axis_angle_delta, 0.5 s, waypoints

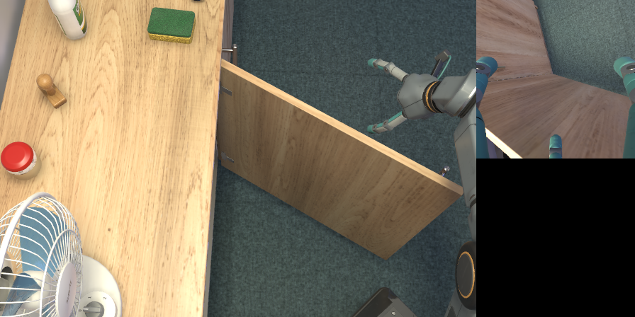R 553 -385 704, 56 -7 -83, -82 9 -56, 142, tips 0 -80 147, 69 40 147, -69 40 147. Camera 341 237 1779, 28 -25 -93, -67 -74 0

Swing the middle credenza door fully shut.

position: -3.5 8.8 0.0; rotation: 0.03 0.04 1.00 9.2; thumb: 0.0 -0.1 0.0; index: 0.0 0.0 0.0; middle: -0.1 0.0 -0.1
